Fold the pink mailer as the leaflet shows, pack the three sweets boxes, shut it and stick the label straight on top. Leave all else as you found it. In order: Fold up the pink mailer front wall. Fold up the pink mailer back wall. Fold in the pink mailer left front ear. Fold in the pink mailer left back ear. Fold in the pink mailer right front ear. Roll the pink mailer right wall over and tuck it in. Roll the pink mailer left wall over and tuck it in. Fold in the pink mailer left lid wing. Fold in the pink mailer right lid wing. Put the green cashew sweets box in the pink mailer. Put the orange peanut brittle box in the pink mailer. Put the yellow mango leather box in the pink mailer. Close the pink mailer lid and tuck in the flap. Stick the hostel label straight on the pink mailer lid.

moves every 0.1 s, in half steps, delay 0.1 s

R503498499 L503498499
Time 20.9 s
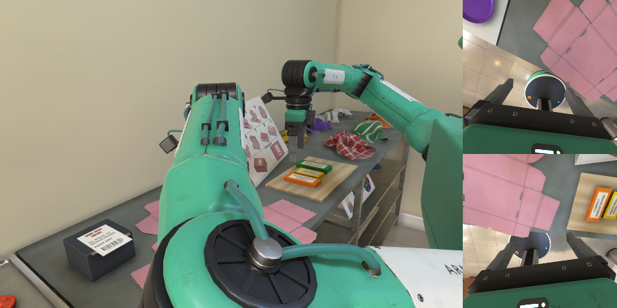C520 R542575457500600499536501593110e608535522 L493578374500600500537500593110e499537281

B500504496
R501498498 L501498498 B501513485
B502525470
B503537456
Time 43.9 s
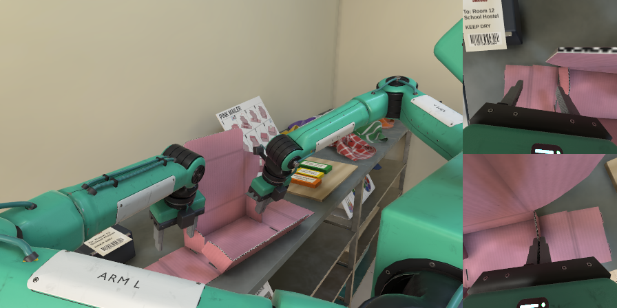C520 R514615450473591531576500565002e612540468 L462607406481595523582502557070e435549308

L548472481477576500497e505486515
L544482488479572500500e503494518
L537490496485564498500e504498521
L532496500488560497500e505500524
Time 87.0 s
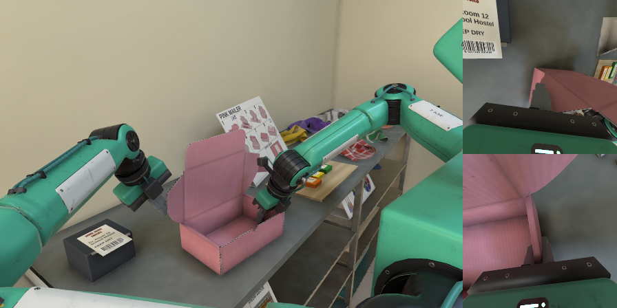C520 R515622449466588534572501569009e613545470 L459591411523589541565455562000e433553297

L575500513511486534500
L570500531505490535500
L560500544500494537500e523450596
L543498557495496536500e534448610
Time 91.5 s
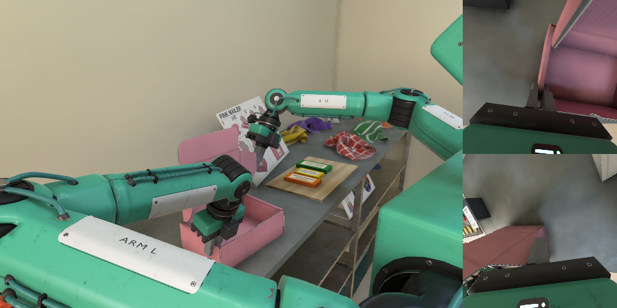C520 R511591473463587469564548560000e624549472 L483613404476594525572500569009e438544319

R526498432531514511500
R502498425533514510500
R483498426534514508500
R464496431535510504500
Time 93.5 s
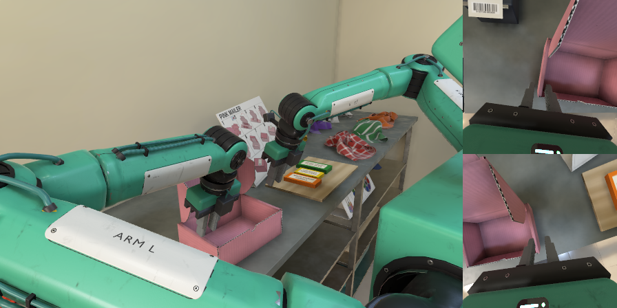C520 R527591448478595523576502565029e624525464 L480596400478595523573500569013e439537313

R568506562482554494507e556516502 L431430419487500486489
R553512565483570497500e538512501 L428434412486500485500
R549514567482582499507e527512502 L437438417485500487500
R548516569482586499500e521514503 L462460450
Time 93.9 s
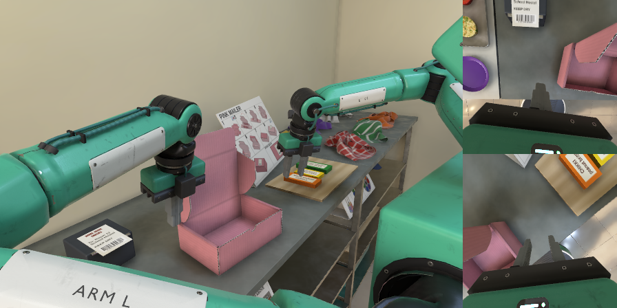C520 R540592460488598518594505533036e638529465 L468582385487598515573499569000e437537292

R547514571482586499507e521516503 L488486484495500497500
R544516572484586500500e517516503
R542514571487586499505e515514502
R541512570488584500500e512512503
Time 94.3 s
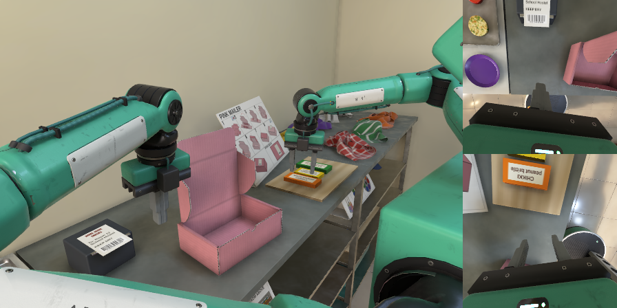C520 R550596476498600508595505468050e644532466 L463578379491599510573499569000e437537286

R538510570490584501504
R534510573495582501500
R533510575497580501503 L501500498
R533508575500580500500e499504502
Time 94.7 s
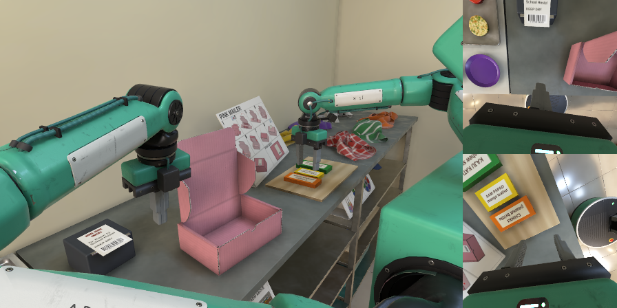C520 R557598492500600500557501418059e647535466 L463578379491599510573500569000e437537286

R533506575501580498504e493498500
R532504576503578499500
R532508576503576499500
R532510576502570501500
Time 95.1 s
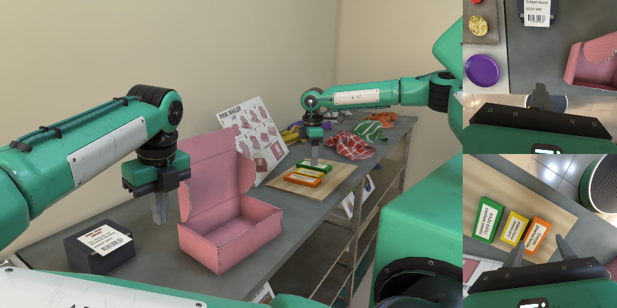C520 R564600509500600500500500400066e647536466 L463578379491599510573500569000e437537286

R532512576502560501503e484528512
R536518585501552498500
R538526594501544498500
R539530596503532499500
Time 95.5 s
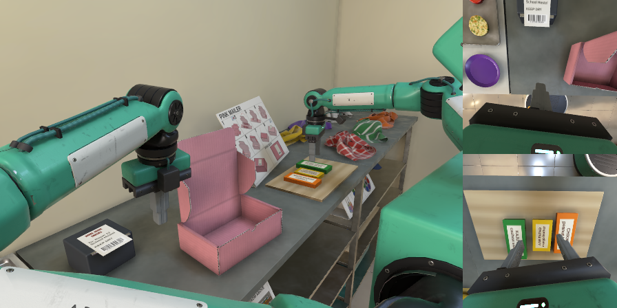C520 R573604530500600499451499413069e644541468 L463578379491599510573500569000e437537286

R537530588503522499500
R523518552502512501500
R507504516
hold
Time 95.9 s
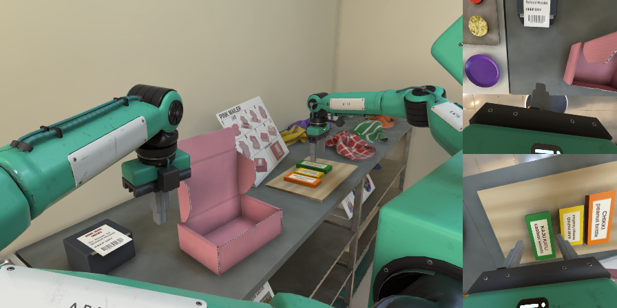C520 R579609545500600499438499421069e636547471 L463578379491599510573500569000e437537286

hold
hold
hold
hold
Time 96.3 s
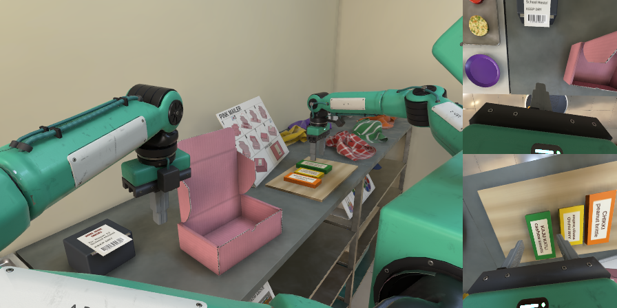C520 R579609545499600500438500421069e636547471 L463578379491599510573500569000e437537286

R500496496
hold
R501496498
hold
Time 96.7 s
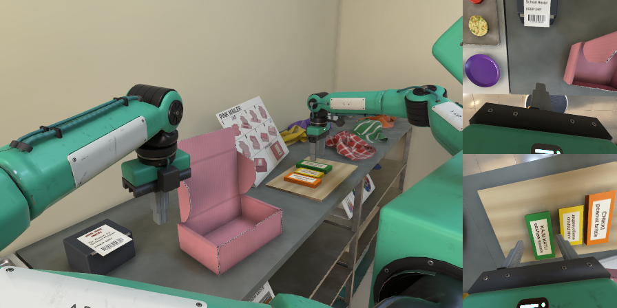C520 R579609545499600500439500421069e636547471 L463578379491599510573500569000e437537286

hold
R491504499500500500503
R482514503
R486540501
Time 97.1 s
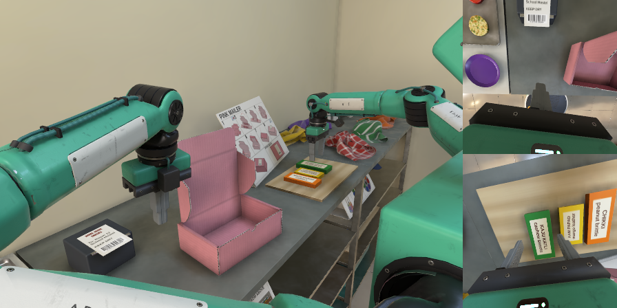C520 R577610545499600500439500421072e635547471 L463578379491599510573500569000e437537286

R497560498
R502552497
R501526498500500500479
R501506498
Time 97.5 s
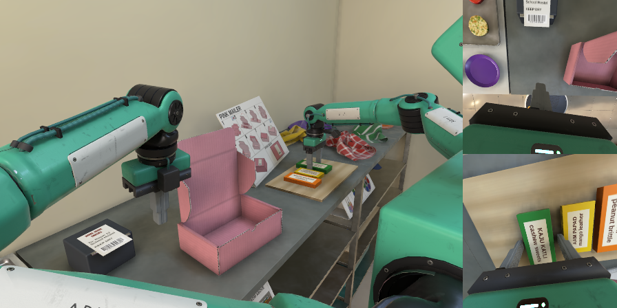C520 R576621546500600500439499421072e633552472 L463578379491599510573500569000e437537286

hold
hold
R500492496
R498460492500498500491
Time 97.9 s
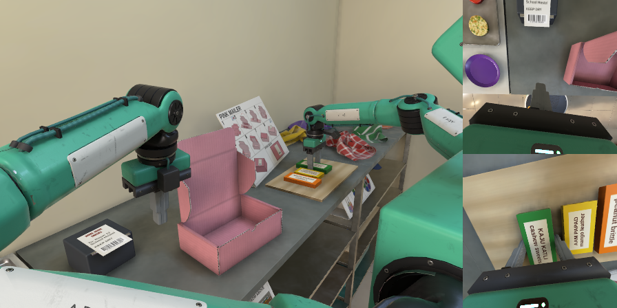C520 R576621546500600499439499421058e633553472 L463578379491599510573500569000e437537286

R492426482502494501500
R484410456502486501500e519452490
R475418428500476500500e528452488
R464438406498464499500e531460486
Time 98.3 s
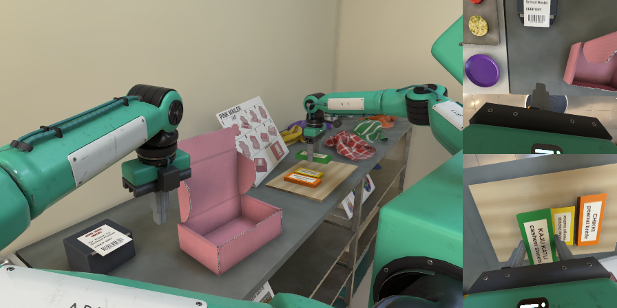C520 R573607539499600501445500417058e636546471 L463578379491599510573500569000e437537286

R458460393498452499500
R452474382500444500500
R451480377499440502500
R450482374497436501500e503484495
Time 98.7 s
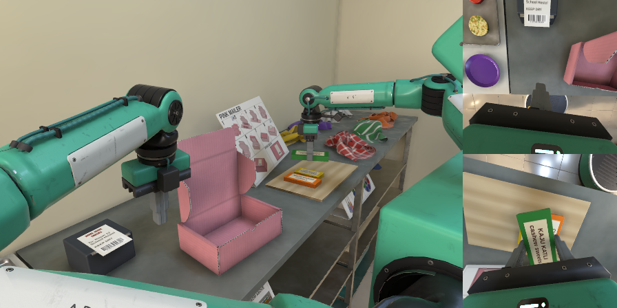C520 R565599519500600501473501404058e644539468 L463578379491599510573500569000e437537286

R452482375498436499500e493482496
R452482375498438499500e486482496
R450482374497438501500
R450482374497436501500
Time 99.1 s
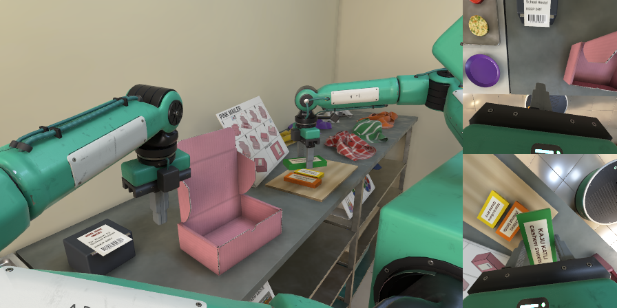C520 R555596492500600501520501402058e645535467 L463578379491599510573500569000e437537286

R450482374497436501500
R449484376497438501500e450480499
R446484377500442500500e439476497
R437486385500454500500e424478496
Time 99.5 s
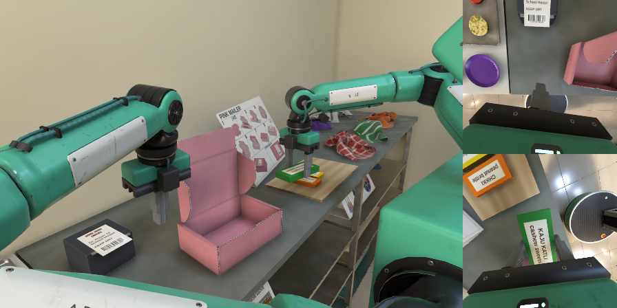C520 R543593463500600500566500425058e638532466 L463578379491599510573500569000e437537286

R430492397497468501500e412482493
R420496415497484501500e402484490
R415498428499498502500e396486484
R407500437499508502500e393490478
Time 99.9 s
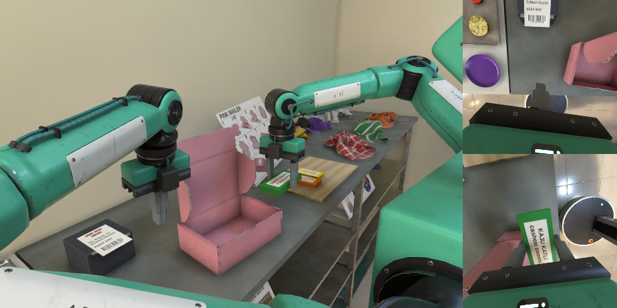C520 R529591444500600500580500439058e620527465 L462578379491599510573500569000e437537286

R404504442500516500500e390494471
R400504445500520500500e391496465
R407502449501518503500e399500463
R443500467501512503500e440502477
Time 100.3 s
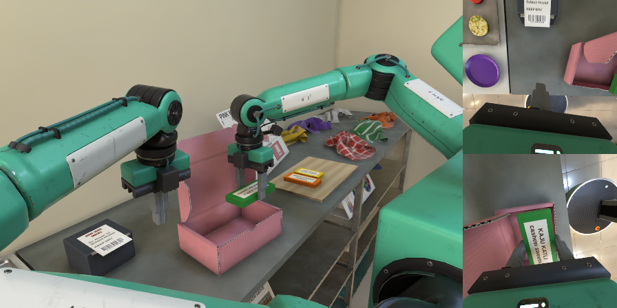C520 R508592431501600500573499432058e596524458 L462578379491599510573500569000e437537286

hold
R503498502
hold
hold
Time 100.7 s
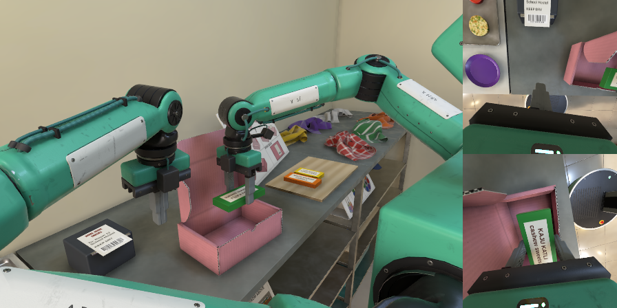C520 R501593427500600500569500428058e589524455 L463578379491599510573500569000e437537286

hold
hold
R504496500
hold
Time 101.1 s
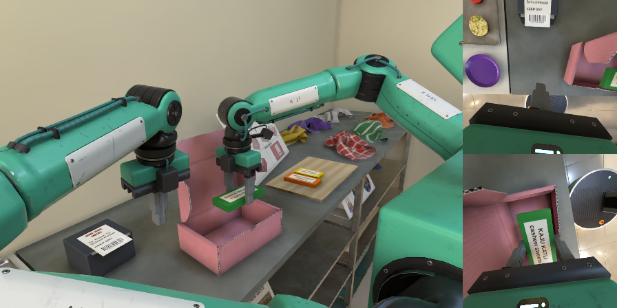C520 R501593427500600500569500428058e589524455 L462578379491599510573500569000e437537286

hold
hold
R495534509
R489568515
R490586513
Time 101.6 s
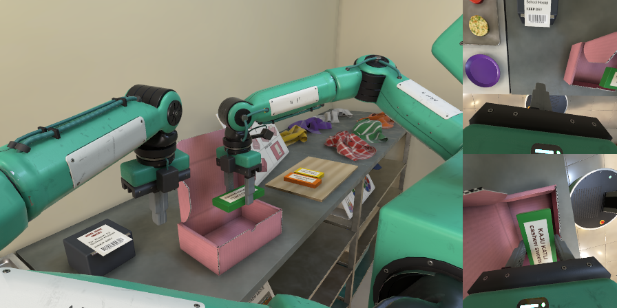C520 R500595428500600500569500428058e588526456 L462578379491599510573500569000e437537286

R497584505
R503584499e483540506
R504580498e484536504
R503554499
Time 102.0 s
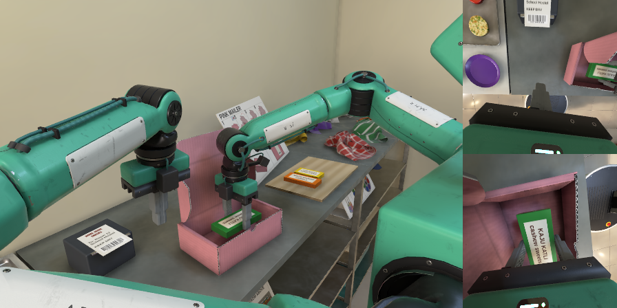C520 R499614430500600500569500428058e584535458 L462578379491599510573500569000e437537286

R502526501499500502511
R502508501
R503500499500500500500
hold
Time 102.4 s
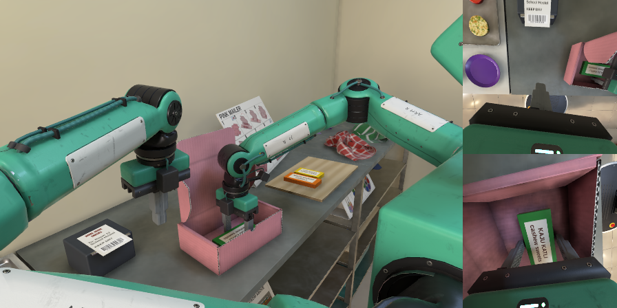C520 R498623430500600500569500428069e583539459 L462578379491599510573500569000e437537286

R503490499
R503456499
R503416499
R504398500
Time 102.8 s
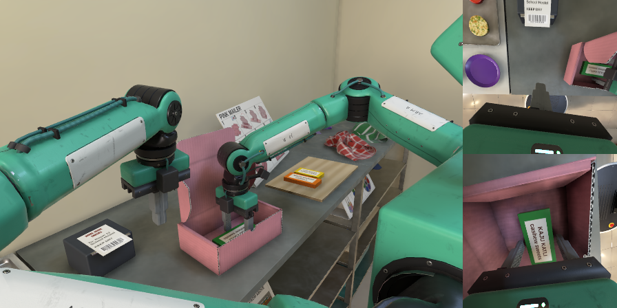C520 R498621430500600500569500428069e584537458 L462578379491599510573500569000e437537286

R506396497e516452488
R513400489e517452487
R527410485500498500500e527458493
R565446512500490500500e561478514
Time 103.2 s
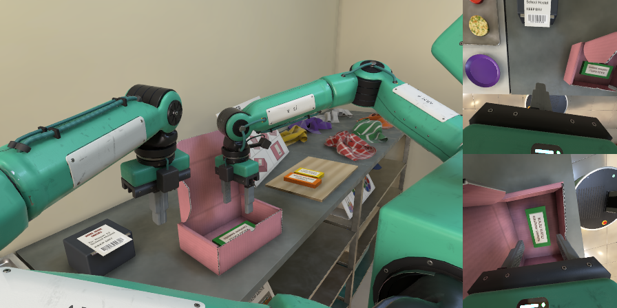C520 R500597429500600500570500428069e588526456 L462578379491599510573500569000e437537286

R599480545500482500500e596498534
R614500563498480499500e612514542
R612502567500484500500e613520535
R600506571501496498500e605522526
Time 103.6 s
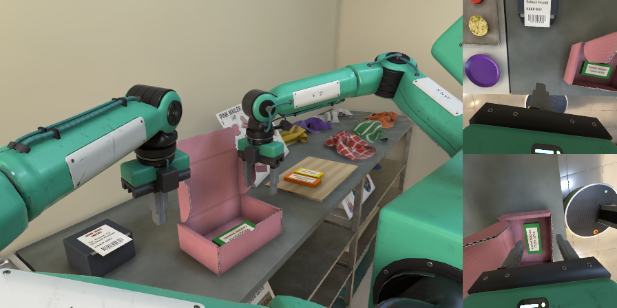C520 R517590436499600500577500436069e607524461 L463578379491599510573500569000e437537286

R584508578499510497500e591522518
R562510584499526497500
R542512587501542498500
R528516592501556498500
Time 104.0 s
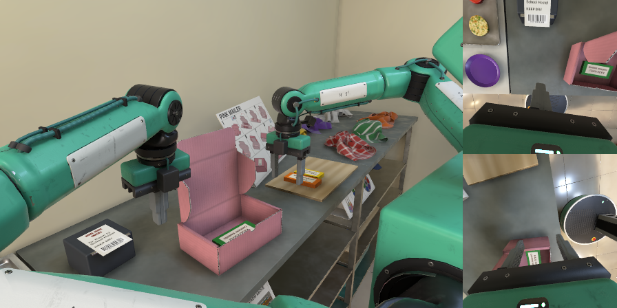C520 R535591453500600500573500431069e628528466 L463578379491599510573500569000e437537286

R520516597500566500500
R515516599502570501500e507510504 L501498498
R514516600503572499500e496504502
R512514599503572499500e489506503
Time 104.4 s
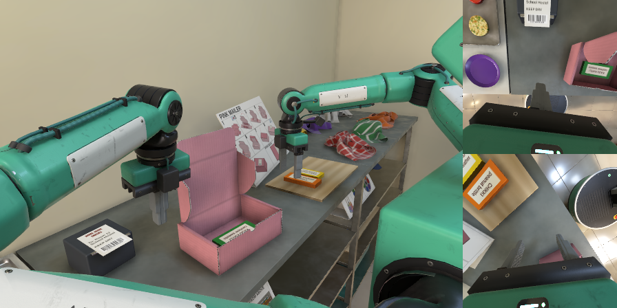C520 R539595471500600499539499408069e633532467 L462578379491599510573500569000e437537286

R510516598502572501497e484510504
R510518598502570501500
R511518597503566499500
R511522597501558498500
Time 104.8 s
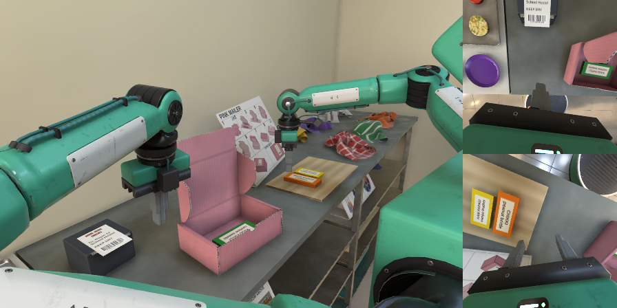C520 R542599496500600499480499402066e631534468 L462578379491599510573500569000e437537286

R511528597500550500500
R511536594502538501500
R510536587503528499500
R505522551503516499500
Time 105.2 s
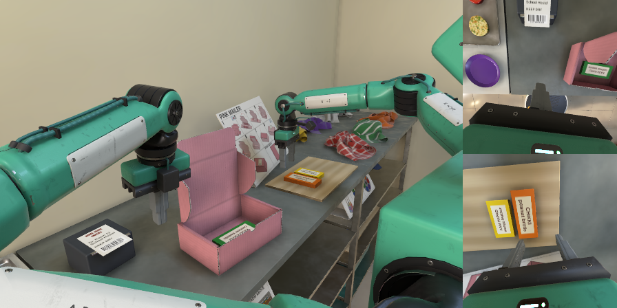C520 R544605517500600499445499417066e624539469 L462578379491599510573500569000e437537286

hold
R499498497
hold
hold
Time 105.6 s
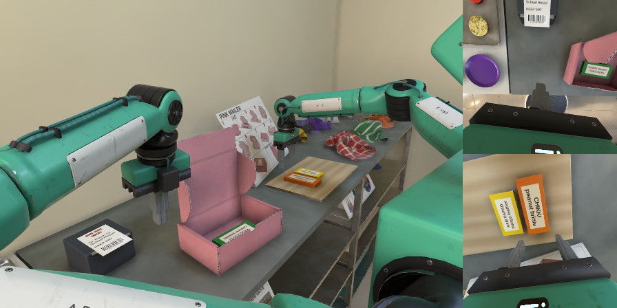C520 R545608524500600500439500421066e621542470 L463578379491599510573500569000e437537286

hold
hold
R499498497
hold
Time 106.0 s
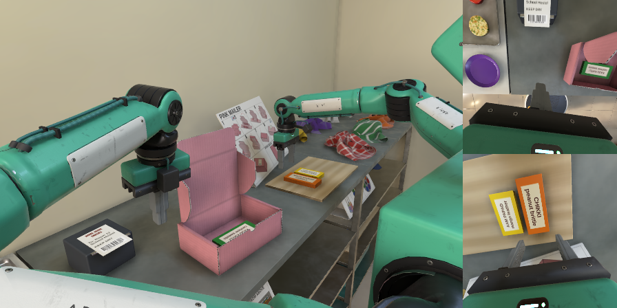C520 R545608524500600500439500421066e621542470 L462578379491599510573500569000e437537286

hold
hold
R534502473
R565508447e584486498
R582510439e598488494
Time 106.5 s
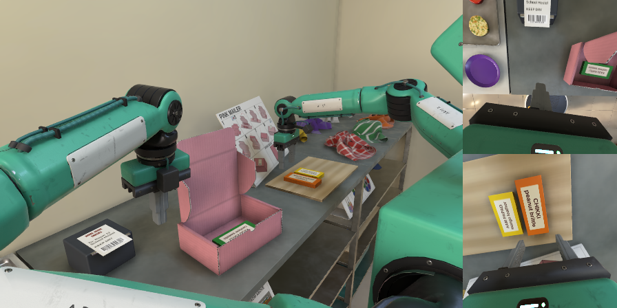C520 R547609522500600500439500421066e624542470 L462578379491599510573500569000e437537286

R579510439
R573514441500502500500e592522493
R569520445
R547536462
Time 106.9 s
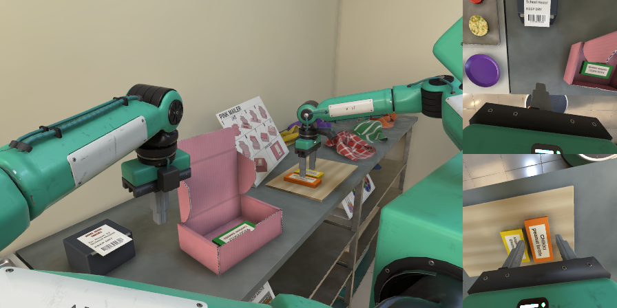C520 R562611511500600501439500421066e647541468 L463578379491599510573500569000e437537286

R523546481
R502540489
R493522492
R489508496
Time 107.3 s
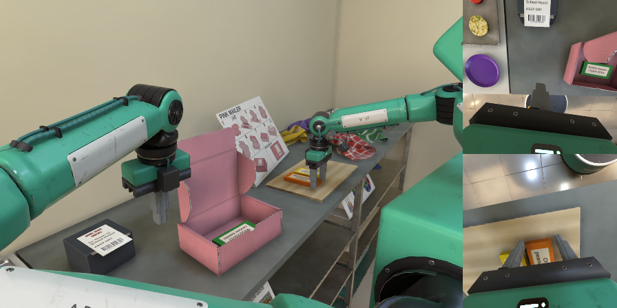C520 R570620504500600500438500421066e654546468 L463578379491599510573500569000e437537286

R484500504
R470498520
R457498531
R452500535
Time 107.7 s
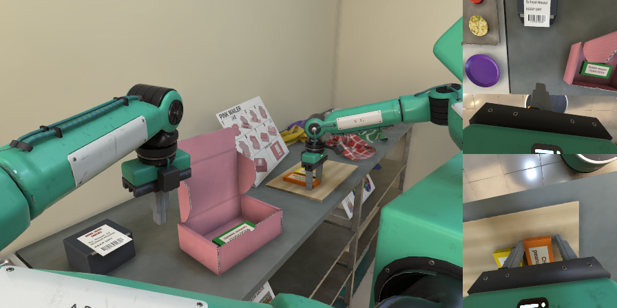C520 R565621506500600500438500421066e649546469 L463578379491599510573500569000e437537286

R459498532500500500482
R477498517
hold
hold
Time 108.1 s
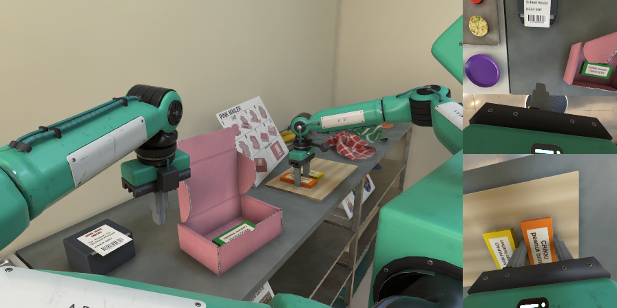C520 R557622512500600499438500421055e638547471 L462578379491599510573500569000e437537286

R501492498
R499458495502498501500
R496422484502492501490e502466492
R489406459500480500500e504458489
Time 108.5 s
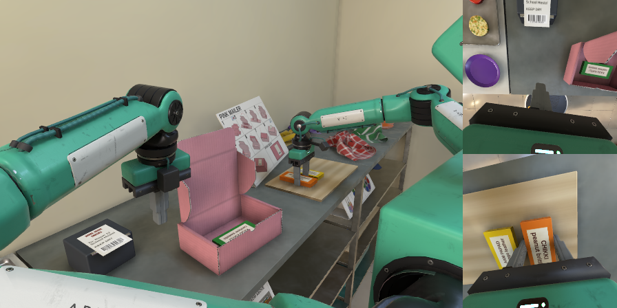C520 R557619512500600500439500421055e639546470 L463578379491599510573500569000e437537286

R481414436500464500500e503464490
R478440425500452500500e501476494
R477464420498444499500e496484495
R475476416497436501500e492490498
